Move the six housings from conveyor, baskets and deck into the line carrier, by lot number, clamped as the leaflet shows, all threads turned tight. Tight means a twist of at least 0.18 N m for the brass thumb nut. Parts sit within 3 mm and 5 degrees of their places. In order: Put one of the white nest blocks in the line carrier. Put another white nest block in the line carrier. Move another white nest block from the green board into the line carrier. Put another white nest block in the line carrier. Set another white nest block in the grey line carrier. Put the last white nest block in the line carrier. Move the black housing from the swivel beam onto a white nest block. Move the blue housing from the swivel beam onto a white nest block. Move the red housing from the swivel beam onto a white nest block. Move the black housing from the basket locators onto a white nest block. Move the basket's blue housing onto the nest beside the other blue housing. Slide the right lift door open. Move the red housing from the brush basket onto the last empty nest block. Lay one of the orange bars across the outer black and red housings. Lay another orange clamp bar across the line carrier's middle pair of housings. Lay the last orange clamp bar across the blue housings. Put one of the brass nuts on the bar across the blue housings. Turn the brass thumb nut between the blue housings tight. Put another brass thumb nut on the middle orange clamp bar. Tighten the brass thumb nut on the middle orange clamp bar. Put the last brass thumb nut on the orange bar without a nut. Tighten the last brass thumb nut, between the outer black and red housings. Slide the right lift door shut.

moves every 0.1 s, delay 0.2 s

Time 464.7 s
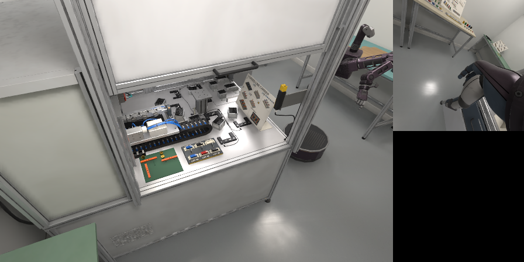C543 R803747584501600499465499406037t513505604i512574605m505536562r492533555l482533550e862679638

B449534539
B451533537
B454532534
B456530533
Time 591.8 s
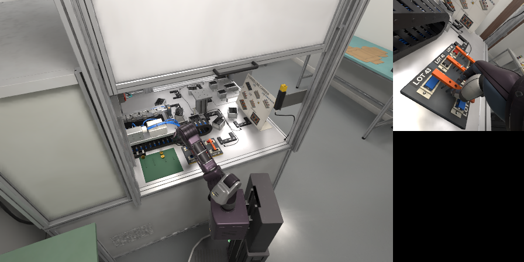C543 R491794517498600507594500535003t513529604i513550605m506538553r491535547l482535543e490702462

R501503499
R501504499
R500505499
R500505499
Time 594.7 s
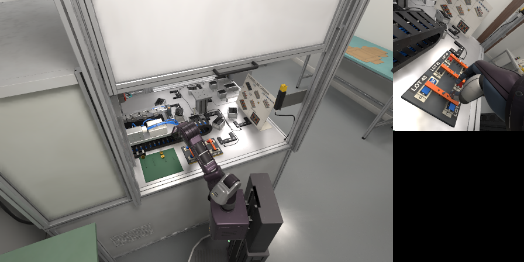C543 R491782517498600508594500535010t513523604i513556605m506537562r492533555l482533549e492695457

R497501496502497498500t500492500i500508500
R494504493504494497500
R489506490506490497500
R485507489506487497500i499501500
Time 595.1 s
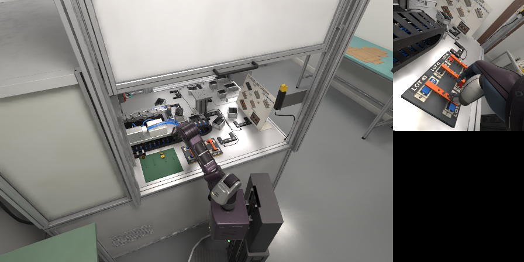C543 R490783516499600510592497539020t513517604i513563605m505537562r492533556l482533550e490695455

R480507489505484497500
R477506491503482497500
R475505493501480498500
R476504493500480498500
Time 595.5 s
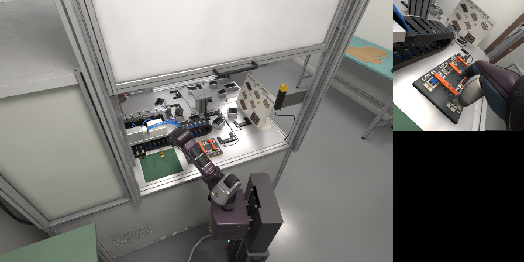C543 R483785512501599517582490557022t513516604i512564605m505537562r492533556l482533550e481697447

R476504494501481499500
R475504493501481499500
R475505493501481498500
R475504493500480498500
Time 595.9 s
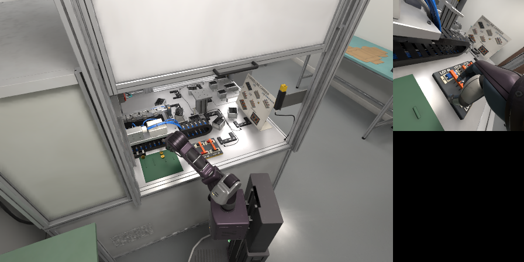C543 R472787510499598517563487576022t513515604i512564605m505537562r492533556l482533550e476698441

R475505494500480499500e491505490
R475504494501481499500e490507489
R476504494501481499500
R476504493501481498500
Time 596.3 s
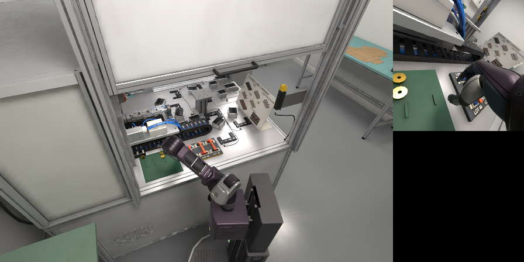C543 R463789508497598517543486589022t513515604i512564605m505537562r492533556l482533550e473700437

R476504493501481498500
R475505494501480499500
R475504494500480499500
R476504494500481498500
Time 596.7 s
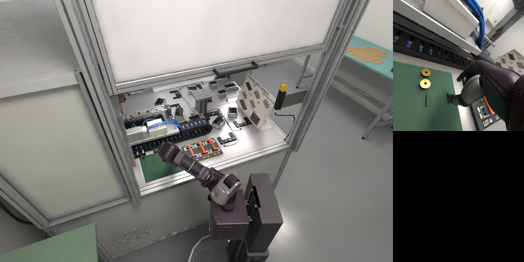C543 R453791506495598517517484597022t513515604i512564605m505537562r492533556l482533550e468704431

R476504494501481498500
R475505493501481499500
R475504493500480499500
R478502495500480499500e493519495
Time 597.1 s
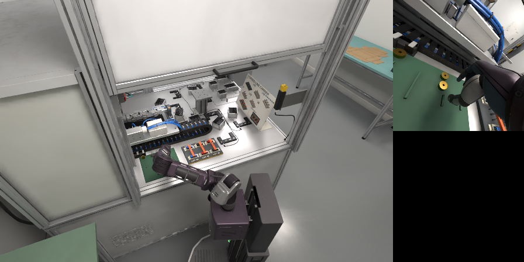C543 R443794504493599516490483598022t513515604i512564605m505537562r492533556l482533550e459715421

R486501498500480498500e496512502
R493498501500481498500
R499497503499481498500
R503496505498481498500
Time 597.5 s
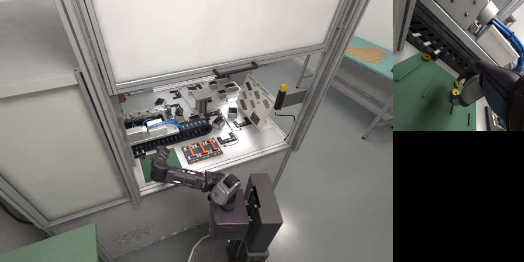C543 R435795503492599513460485590022t513515604i512564605m505537562r492533556l482533550e455726417

R505495505498481497500
R506495505498481497500
R505495505498481497500
R505495506498481497500
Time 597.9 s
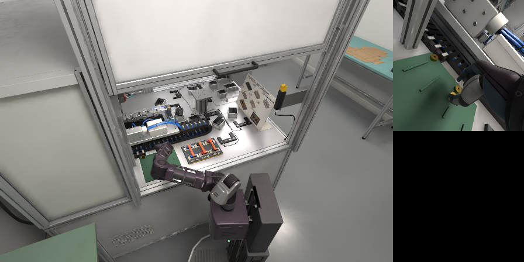C543 R436793505493599508436489576022t513515604i512564605m505537562r492533556l482533550e455727424

R505495506498481497500e507493525
R505495505498482497500
R505495505498482497500
R505495505498481497500
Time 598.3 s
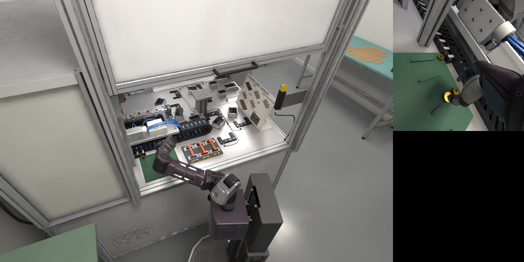C543 R437792507496600505420494560022t513515604i512564605m505537562r492533556l482533550e457726430

R504499505498482497500
R504504504498484498500
R503512502498490499500
R502517500
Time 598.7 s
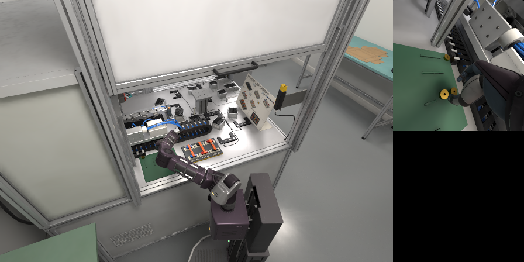C543 R439791510500600501406499535022t513515604i512564605m505537562r492533556l482533550e460725441

R500513499500499500500
R500507499
hold
hold
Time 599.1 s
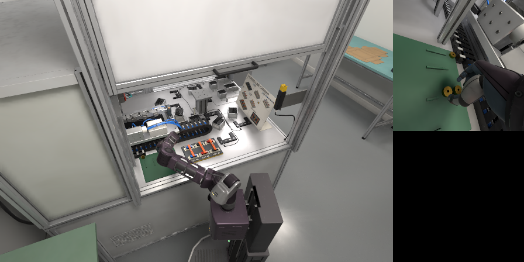C543 R439797510500600500405500531022t513515604i512564605m505537562r492533556l482533550e460729443

R501500499
hold
hold
hold
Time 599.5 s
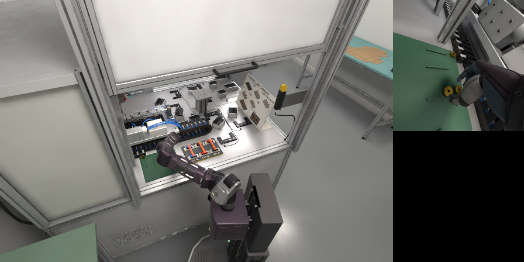C543 R439797510500600500405500532022t513515604i512564605m505537562r492533556l482533550e460729443

R502507499
R502515499e500507504
R502518499e500508505
R501515499
R501511499
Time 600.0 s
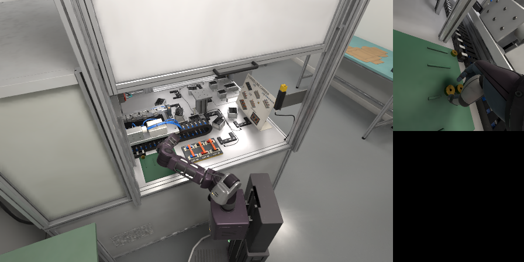C543 R440800510500600500405500532022t513515604i512564605m505537562r492533556l482533550e460731444

R500507499
R501504499
R501501499
hold
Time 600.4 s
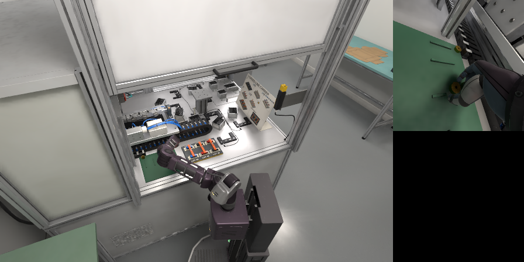C543 R440806510500600500405500532022t513515604i512564605m505537562r492533556l482533550e460733445

hold
Rt500505500i500496500
hold
Ri500495500
Rt500503500i500496500
Ri500496500
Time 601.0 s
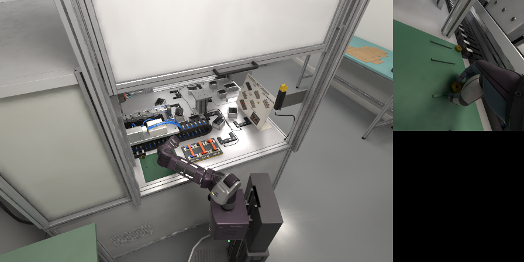C543 R440806510500600500405500532018t513519604i513562605m505537562r492533556l482533550e460734445

Rt500502500i500496500
Rt500503500i500496500
Ri500496500
Rt500499500i500499500
Rt500504499i501494498m500500499r500500499l500500499
Rt501510498i502488497m501500497r500500497l500500498
Rt501514496i502486495
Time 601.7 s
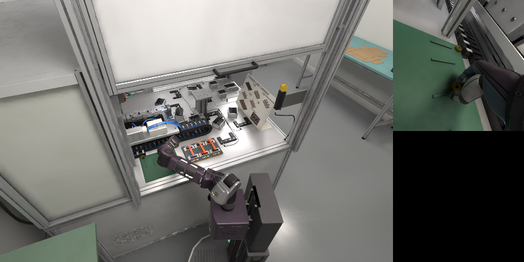C543 R440806510500600500405500532012t513521604i513556605m505537562r492533556l482533550e460734445

R501493499t501514496i501487496m500500497l500500498
R501484499t501515496i501487496m500500497r500500498l501500498
R505477499500503500500r500500498
R512475500500508500500m500500497r500500498l501500498
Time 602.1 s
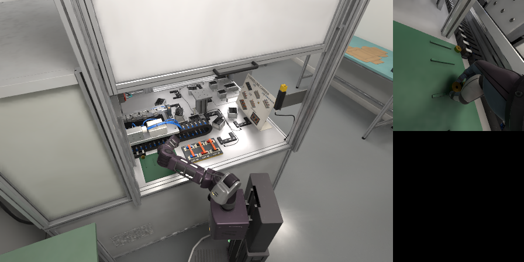C543 R440805510500600500405500532010t513523604i513554605m505537559r492533553l482533548e460733445

R519479502500513500500t501514496i502486496r500500498l500500498
R524486503500517500500e502486494
R526491504500518500500m500500498r500500498l500500498
R527492504500519500500
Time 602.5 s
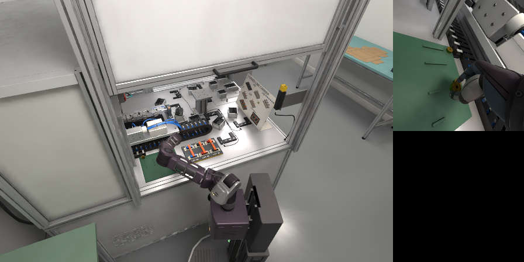C543 R446796511500600500411500546010t513523604i513555605m505537555r492533550l482533545e460726442

R528492503500519500500
R527493503500518500500m500501499r500501499l500501499
R527493503501518499500
R527493503500519499500
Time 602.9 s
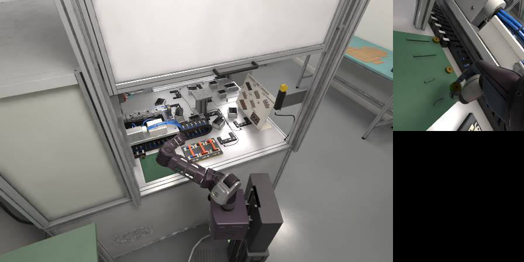C543 R456793512499600500425500566010t513523604i513555605m505537554r492533549l482533544e460724440

R527492503500519500500e502493498
R527492503500518500500m500500499r500501499l500501499e503492500
R527493504500518500500e502494500
R526493504500518499500e502496500
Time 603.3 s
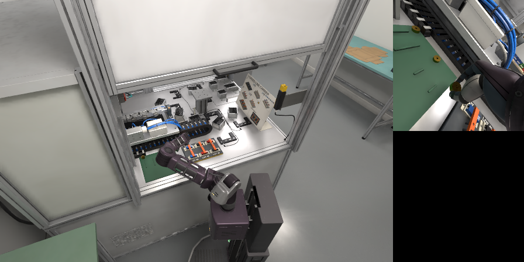C543 R468790514500600500447500585010t513523604i513555605m506538553r492534548l482534543e461721438

R527493503500519499500e502496500
R527492503500519500500r499501499e502495501
R527492503501519500500e503495502
R527493503500519500500
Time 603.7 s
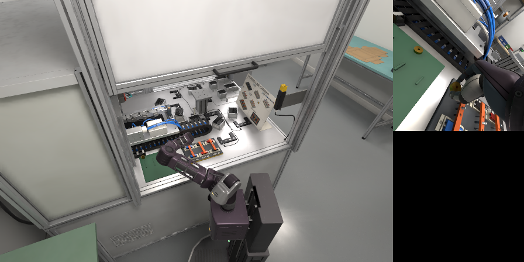C543 R479787516500600500470500596010t513523604i513555605m506538552r492535547l482535542e462719438

R526495503500518500500
R525497503500517499500
R518503502500513499500
R510511501
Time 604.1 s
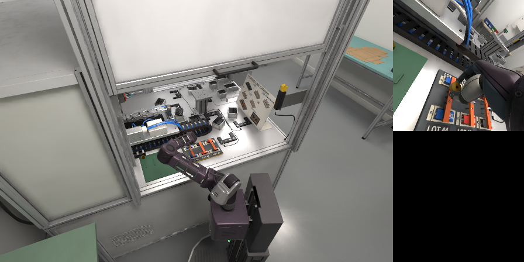C543 R488786517499600500493500600010t513523604i513555605m506538552r491536547l482535542e463717439

R503514499
R501510499
R500504499
hold
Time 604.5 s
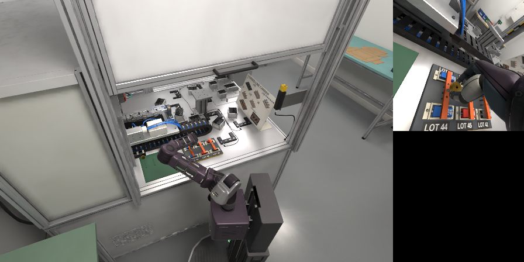C543 R491790518500600500501500600010t513523604i513555605m506538552r491536547l482535542e462720441

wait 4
R500500499
R500502499501500500500
R500503500
R500503499501500500500
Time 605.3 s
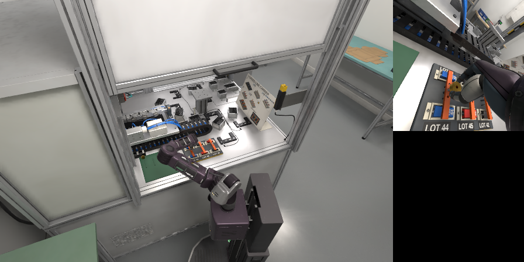C543 R491791518500600500501500600010t513523604i513555605m506538552r491536547l482535542e462721441

R500502499
R501501499t500514496r500501500
R501501499
R501502499
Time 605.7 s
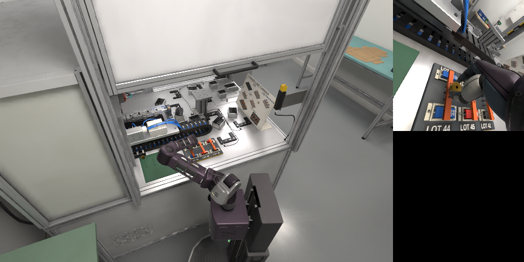C543 R491792518500600501501499600010t513523604i513555605m506538552r491536547l482535542e461723441

R500502499
R500502499
R500502499
R501502499
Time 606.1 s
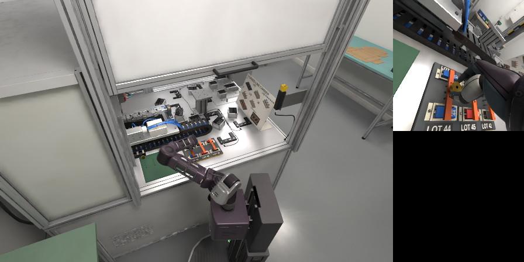C543 R491793518501600501501499600010t512523604i513555605m506538552r491536547l482535542e461723442

R501502499
R501502499
R500502499
R500502499
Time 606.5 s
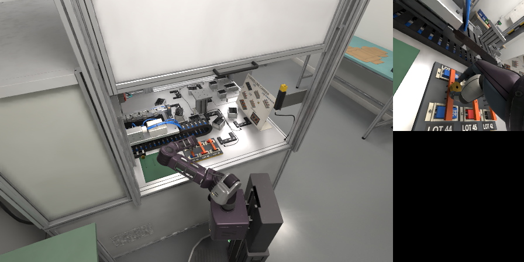C543 R491794518500600501501499600010t512523604i513555605m506538552r491536547l482535542e461725442

hold
hold
hold
hold
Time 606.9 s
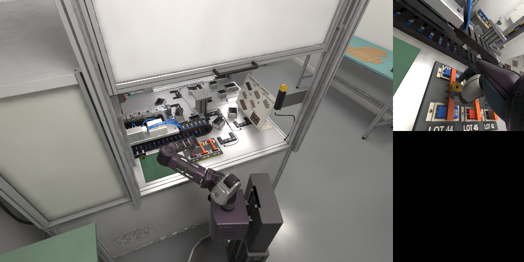C543 R491795518500600501501499600011t512523604i513555605m506538552r491536547l482535542e461725442

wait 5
Rt501513496i502487496
Rt500506498i501494498
Rt500499500i500501500
Rt500498500i500502500
Rt500496500i500504500
Rt500492500i500508500m500499503r500499502l500499502
Rm500499505r500499503l500499503
Rt500496500r500498506l501498505
Rm500500505r500500504l500500503
R501499496m500500505r500500503l500500502
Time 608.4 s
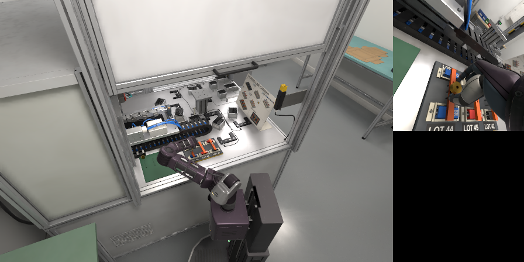C543 R491795518500600501501499600022t512515604i512563605m506536556r491535549l482534544e461725442

R501499492499500500500m500500505r500500502l500500501
R504499489l500500501
R508499489l500500501
R510499489r500500501l500500501
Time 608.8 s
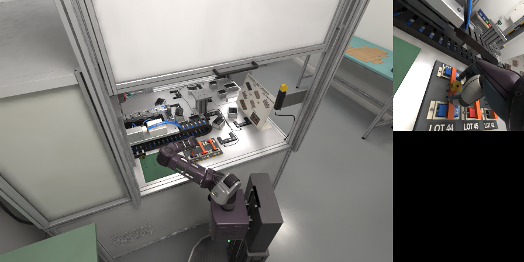C543 R491795517500600500501500600023t512515604i512564605m506536561r491535553l482534547e461725441

R509499487i500496500l500500501
R504499486i500493500r500500501
R499500486l501500501
R494500487i502490500r500499501
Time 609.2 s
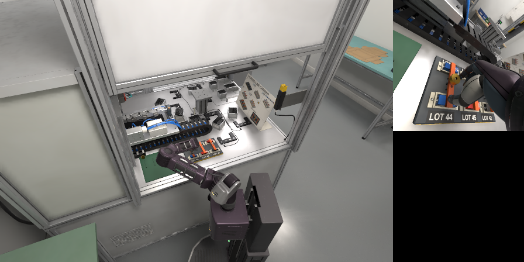C543 R494795512500600500501500600026t512515604i512570605m506536562r492535554l481534549e460725439

R489500490i503490500
R485500495500499501500i503490499l500499501
R484500501
R487501506i501500500
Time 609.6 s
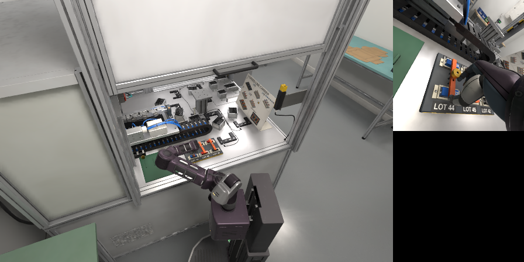C543 R494795508501600500502500600022t512515604i512563605m506536562r492534555l482533549e459725436

R493500509i500504501
R498499510i499507501
R503500511i499509501
R508500510i498510501
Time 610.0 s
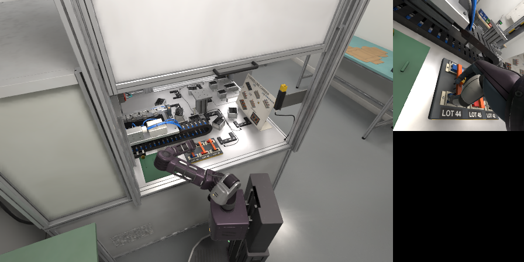C543 R488795510500600500501500600018t512515604i514555604m506536562r492534556l482533550e458724435

R512500508i498511501
R516499504i497513501
R519499500i497512500e503499508
R517499493i497504499
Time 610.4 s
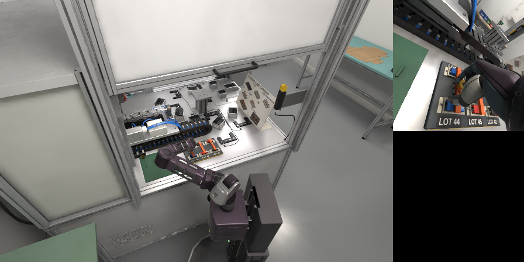C543 R488795513499600500500500600020t512515604i515558605m506536562r492534556l482533550e459725438

R509499489i498499500
R503499487i500495500
R498500487i501493500
R495500489i502492500
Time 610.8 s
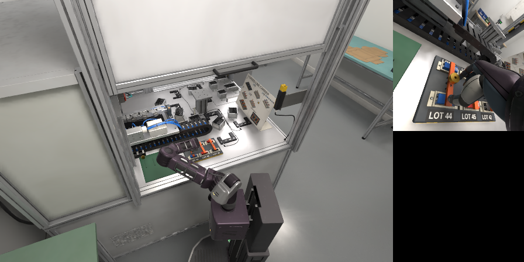C543 R494795512500600500501500600026t512515604i512571605m506536562r492534556l482533550e460725440

R490500490i503490500
R486500494i503490500
R482500500i503491500
R484501506
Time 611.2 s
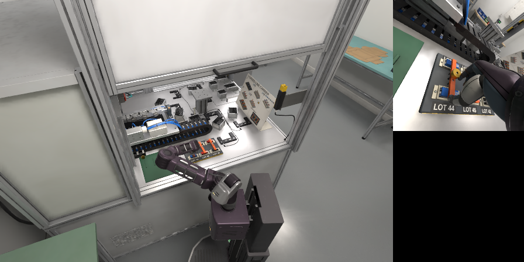C543 R494795508500600501503499600025t512515604i511568605m506536562r492534556l482533550e459725436

R490501510i501502501
R498500511i500504500
R503499511i499507501
R508499510i498509501
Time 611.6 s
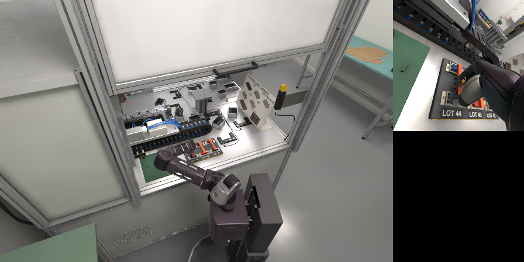C543 R488795510500600500501500600019t512515604i514556605m506536562r492534556l482533550e459724436

R512499508i498511501
R516499504i498511501
R519499499i497511500
R517499493i497504499
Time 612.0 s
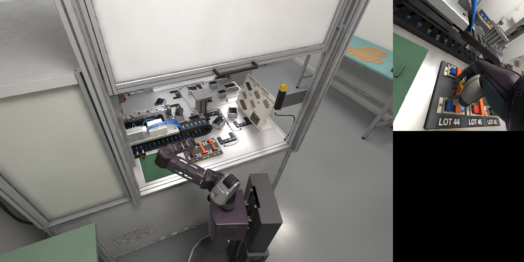C543 R488795514499600500500500600021t512515604i515562606m506536562r492534556l482533550e460724439

R510499489i497498499
R503499487i498497500
R499500487i499495500
R494500489i501494500
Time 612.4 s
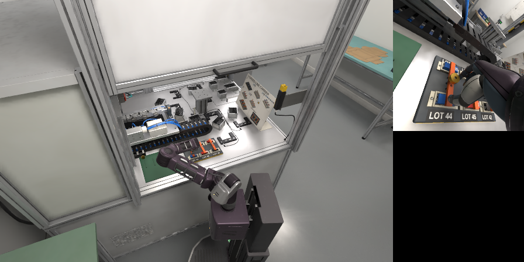C543 R495795512500600500501500600026t512515604i511571605m506536562r492534556l482533550e460725439

R490500491i501491500e499495491
R486500495i502490500
R482500499i502490500
R480500505i502492500
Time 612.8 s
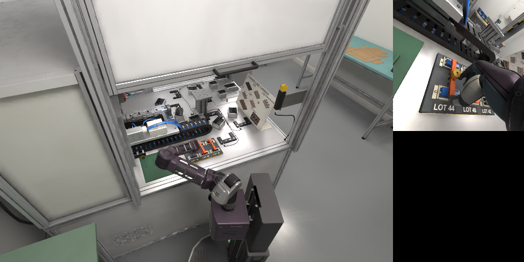C543 R494795509500600501503499600026t512515604i510571605m506536562r492534556l482533550e459725436

R487501510
R496501513i501503501
R503499512i500505501
R508499509i499509501
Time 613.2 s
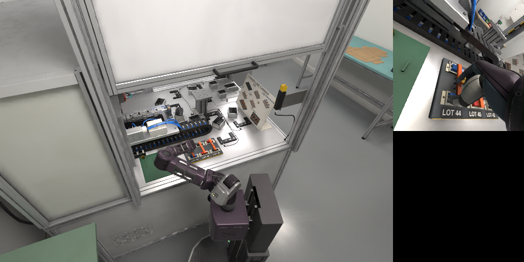C543 R488795510500600500501500600019t512515604i513556605m506536562r492534556l482533550e459723436

R512499508i498511501
R513499505i498512501
Ri498515501
Ri497512500
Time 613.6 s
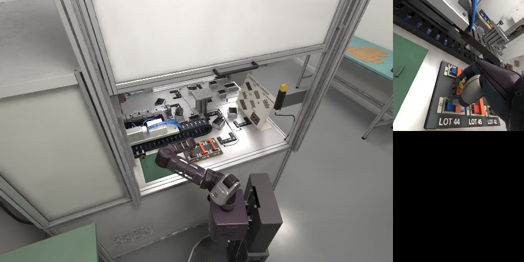C543 R488795513499600500500500600018t512515604i515555604m506536562r492534556l482533550e460724439

Ri497503499
Ri498497500
Ri500494500
hold
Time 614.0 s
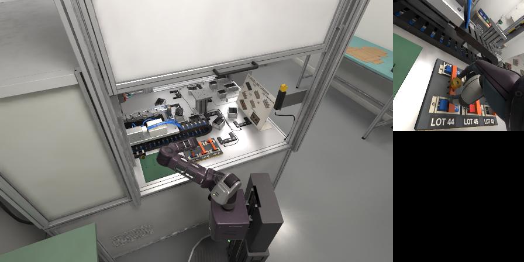C543 R492795515500600500501500600026t512515604i512571605m506536562r492534556l482533550e461724440

Ri501494500
R500500498i501494500
Ri501493500
hold
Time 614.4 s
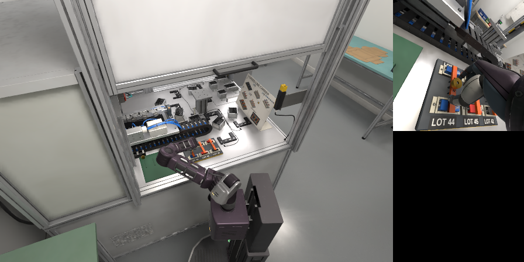C543 R491795515500600500501500600025t512515604i512568605m506536562r492534556l482533550e460724440

Ri501492499
Ri501491499
hold
R504500496i502491499
R509499493i502490499
R510499490
R508500487i501487499
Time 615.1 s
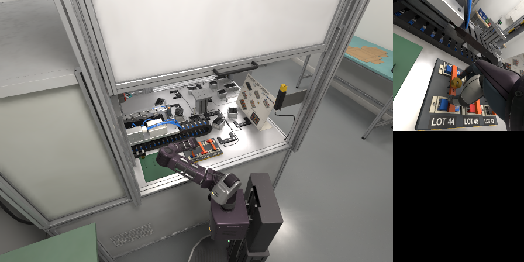C543 R493795514500600500501500600025t512515604i513569605m506536562r492534556l482533550e460724440

R503500484i501486499
R496500484
R489500487i502490499
R486500493i500498500
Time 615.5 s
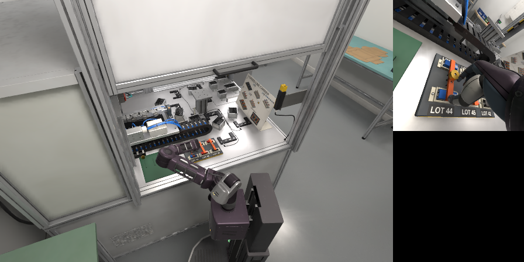C543 R494795509500600500501500600020t512515604i513558605m506536562r492534556l482533550e459725437

R487499499i499506501
R489499504i499509501
R491499508
R494500511i499505500
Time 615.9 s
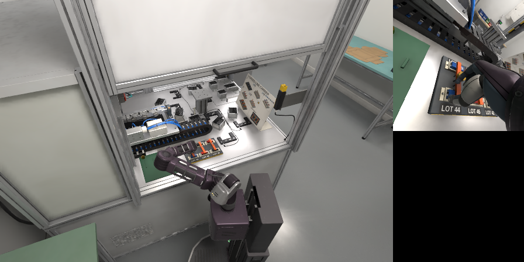C543 R489795508500600500501500600020t512515604i513559605m506536562r492534556l482533550e458724434

R500500512i499505500e505497512
R506500512i499505500
R511499510i499506500
R515499506i499506500
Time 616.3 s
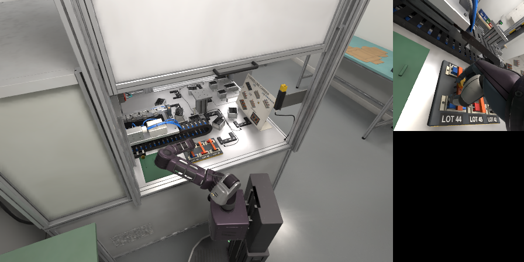C543 R487795513500600500501500600021t512515604i513561605m506536562r492534556l482533550e460723438

R517499500i498505500
R516499494i498501500
R511499489i499498500
R506499487i500496500
